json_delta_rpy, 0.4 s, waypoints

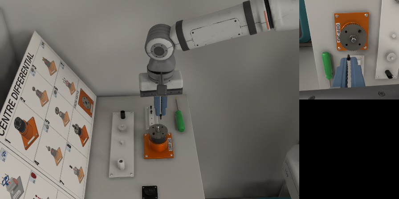R 574 -71 108, 0 0 -100, 100 9 0, 5. Base. Camera 595 675 794, 1 -76 -65, -100 0 -2

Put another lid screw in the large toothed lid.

{"arm": {"position": {"x": -3.4, "y": 15.3, "z": -8.3}, "rotation": {"roll": 0.1, "pitch": -0.1, "yaw": 9.4}, "grip": 0.00}, "base": {"forward": -0.3, "left": 0.0, "turn_left": 0.0}}
